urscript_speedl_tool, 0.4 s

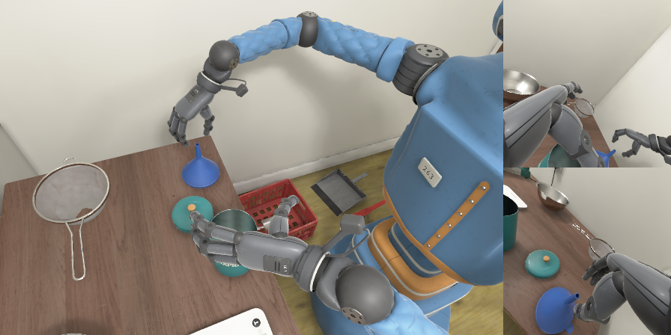R -129 583 615, 0 100 0, -84 0 -54, 47, tips 17 15 123, 26 79 125, 6 78 124, -15 78 121. L 4 439 293, -28 26 92, 96 0 29, 96, tips 17 37 107, 32 -130 106, 6 -131 108, -21 -131 104. Camera 1491, 3 76 66, 100 -4 0

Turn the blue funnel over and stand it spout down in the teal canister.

speedl(in_tool([0.003, 0.001, 0.007, 0.00, 0.00, 0.00]), a=5) # right
rq_move(147) # right
set_thumb([0.000, 0.015, 0.000]) # right
set_index([-0.002, -0.014, 0.001]) # right
set_middle([0.000, -0.014, 0.000]) # right
set_ring([0.001, -0.013, 0.000]) # right
speedl(in_tool([0.000, 0.000, 0.000, 0.00, 0.00, 0.00]), a=5) # left
rq_move(0) # left
set_thumb([0.000, 0.000, 0.000]) # left
set_index([0.000, 0.000, 0.000]) # left
set_middle([0.000, 0.000, 0.000]) # left
set_ring([0.000, 0.000, 0.000]) # left
